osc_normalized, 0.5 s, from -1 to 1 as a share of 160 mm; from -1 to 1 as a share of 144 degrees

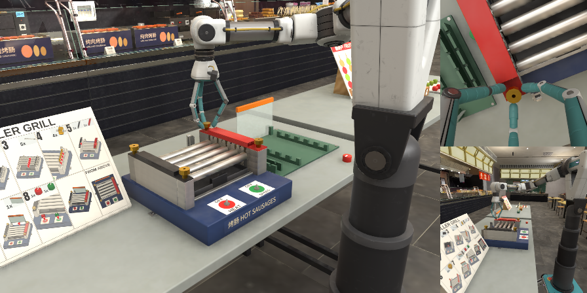R 614 -265 938, 0 0 -100, 88 48 0, 31, tips 0 -22 199, 19 11 199, -19 11 199. Base. Camera -140 641 1326, 57 -73 -37, -80 -61 -2

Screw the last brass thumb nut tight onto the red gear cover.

[-0.001, 0.001, -0.010, 0.001, 0.001, -0.119, 0.91, 0.000, 0.005, 0.001, -0.011, -0.006, 0.001, 0.032, -0.017, 0.000, 0.000, 0.000, 0.000]
